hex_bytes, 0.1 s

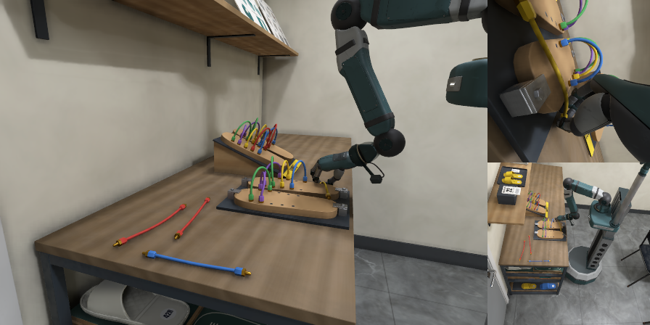R 253 289 880, -11 84 53, -95 -24 18, 8, tips 15 35 124, 24 58 126, 6 58 126. Base. Camera 307, 0 25 97, 100 -1 0

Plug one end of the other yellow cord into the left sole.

800800800800800800FFF7FC7CD7FF7FD7E78028018357F5800800800
